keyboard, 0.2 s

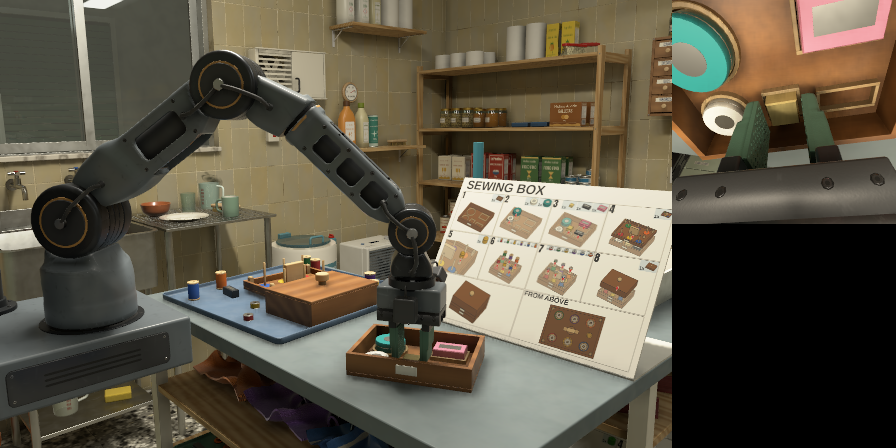R 109 343 845, 0 100 -1, 93 0 -37, 32. Base. Camera 381, 0 17 99, 100 2 0

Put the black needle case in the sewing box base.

> a13 r27 w15 q3
